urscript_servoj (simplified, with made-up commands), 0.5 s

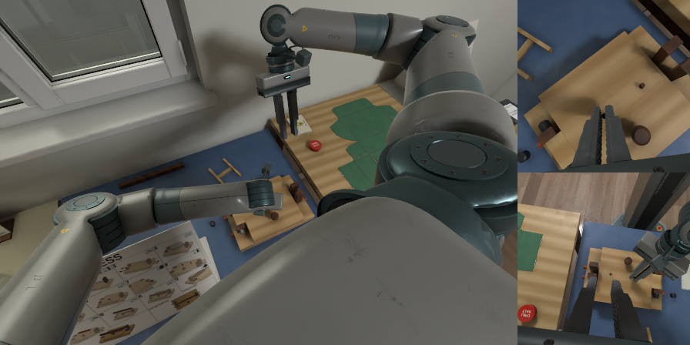R joints 69 70 -70 117 -74 106 64, 396 -390 350, -41 10 -91, 25 97 0, 23. L joints 60 -14 -111 96 40 -76 76, 360 -264 96, 24 -24 -94, -71 -71 0, 7. Torso joints 846. Base. Head -39 57. Camera 110 -48 818, 42 -34 -84, -63 -78 0
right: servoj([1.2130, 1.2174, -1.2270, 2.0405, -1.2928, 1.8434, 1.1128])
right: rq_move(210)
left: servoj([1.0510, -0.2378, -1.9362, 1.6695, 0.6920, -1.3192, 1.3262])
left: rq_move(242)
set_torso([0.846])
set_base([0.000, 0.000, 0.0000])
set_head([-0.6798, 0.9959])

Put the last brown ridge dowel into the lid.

right: servoj([1.2128, 1.2176, -1.2270, 2.0400, -1.2929, 1.8434, 1.1120])
left: servoj([1.0338, -0.2394, -1.9471, 1.6444, 0.6782, -1.3018, 1.3188])
left: rq_move(254)
set_base([0.000, 0.000, 0.0005])
set_head([-0.6781, 0.9959])
